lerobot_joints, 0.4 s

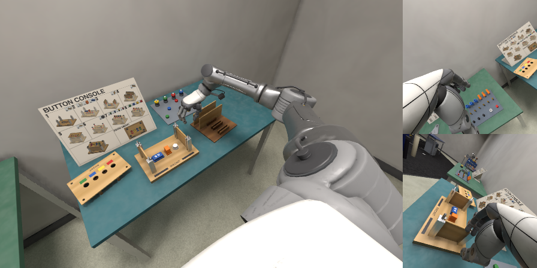R joints 36 61 -30 83 108 -70 -63, 638 -386 952, 4 13 -99, 26 95 14, 35, tips 14 25 134, 25 77 136, 6 76 135, -11 43 71. L joints -13 88 69 123 102 -105 30, 367 530 1380, 0 0 -100, -100 0 0, 104, tips 9 10 133, 25 -112 135, 7 -113 135, -11 -113 131. Torso joints 814. Base. Head -38 47. Camera 117 -49 1513, 53 -42 -73, -62 -79 0
{"right_j1.pos": 35.7, "right_j2.pos": 61.1, "right_j3.pos": -30.1, "right_j4.pos": 82.5, "right_j5.pos": 107.6, "right_j6.pos": -69.8, "right_j7.pos": -63.3, "right_grip.pos": 34, "right_thumb_x.pos": 14.4, "right_thumb_y.pos": 25.1, "right_thumb_z.pos": 134.0, "right_index_x.pos": 25.2, "right_index_y.pos": 76.6, "right_index_z.pos": 135.5, "right_middle_x.pos": 6.3, "right_middle_y.pos": 76.5, "right_middle_z.pos": 135.4, "right_ring_x.pos": -10.6, "right_ring_y.pos": 43.4, "right_ring_z.pos": 71.3, "left_j1.pos": -13.4, "left_j2.pos": 87.7, "left_j3.pos": 68.8, "left_j4.pos": 123.1, "left_j5.pos": 101.8, "left_j6.pos": -105.0, "left_j7.pos": 30.3, "left_grip.pos": 100, "left_thumb_x.pos": 8.8, "left_thumb_y.pos": 9.9, "left_thumb_z.pos": 133.1, "left_index_x.pos": 24.9, "left_index_y.pos": -112.5, "left_index_z.pos": 134.8, "left_middle_x.pos": 6.5, "left_middle_y.pos": -112.6, "left_middle_z.pos": 135.3, "left_ring_x.pos": -11.4, "left_ring_y.pos": -113.3, "left_ring_z.pos": 131.3, "t1.pos": 814.4, "forward.pos": 0.0, "left.pos": 0.0, "turn_left.pos": 0.0, "pan.pos": -38.1, "tilt.pos": 47.0}

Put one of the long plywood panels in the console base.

{"right_j1.pos": 29.8, "right_j2.pos": 68.3, "right_j3.pos": -31.1, "right_j4.pos": 88.8, "right_j5.pos": 97.2, "right_j6.pos": -51.0, "right_j7.pos": -36.4, "right_grip.pos": 35, "right_thumb_x.pos": 14.4, "right_thumb_y.pos": 24.5, "right_thumb_z.pos": 134.0, "right_index_x.pos": 25.7, "right_index_y.pos": 77.2, "right_index_z.pos": 135.4, "right_middle_x.pos": 6.2, "right_middle_y.pos": 76.0, "right_middle_z.pos": 135.3, "right_ring_x.pos": -10.6, "right_ring_y.pos": 43.7, "right_ring_z.pos": 71.3, "left_j1.pos": -13.4, "left_j2.pos": 87.8, "left_j3.pos": 68.7, "left_j4.pos": 123.0, "left_j5.pos": 101.8, "left_j6.pos": -105.0, "left_j7.pos": 30.3, "left_grip.pos": 100, "left_thumb_x.pos": 8.8, "left_thumb_y.pos": 9.9, "left_thumb_z.pos": 133.1, "left_index_x.pos": 24.9, "left_index_y.pos": -112.5, "left_index_z.pos": 134.8, "left_middle_x.pos": 6.5, "left_middle_y.pos": -112.6, "left_middle_z.pos": 135.3, "left_ring_x.pos": -11.4, "left_ring_y.pos": -113.3, "left_ring_z.pos": 131.3, "t1.pos": 814.0, "forward.pos": -0.1, "left.pos": 0.1, "turn_left.pos": 0.0, "pan.pos": -38.0, "tilt.pos": 47.0}
